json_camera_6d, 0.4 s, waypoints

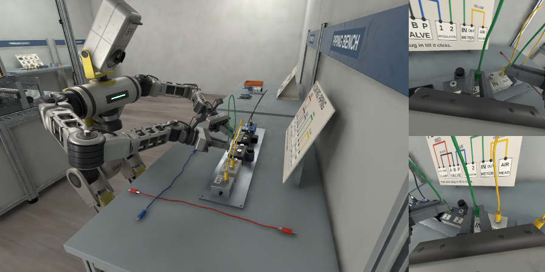R 82 35 808, 94 25 23, 11 41 -90, 12. L 120 -6 897, 64 59 -49, -74 29 -61, 12. Base. Camera 497, -2 -91 -42
{"right": {"position": [0.082, 0.035, 0.808], "rotation": [0.323, -0.876, -0.358, 0.112, 0.411, -0.905], "gripper": 0.012}, "left": {"position": [0.120, -0.006, 0.897], "rotation": [0.213, -0.753, -0.623, -0.739, 0.293, -0.607], "gripper": 0.012}, "base": [0.000, 0.000, 0.000]}

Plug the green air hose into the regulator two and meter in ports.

{"right": {"position": [0.112, 0.054, 0.816], "rotation": [0.322, -0.876, -0.358, 0.112, 0.411, -0.905], "gripper": 0.000}, "left": {"position": [0.142, 0.020, 0.889], "rotation": [0.214, -0.751, -0.624, -0.737, 0.295, -0.608], "gripper": 0.000}, "base": [0.000, 0.000, 0.000]}
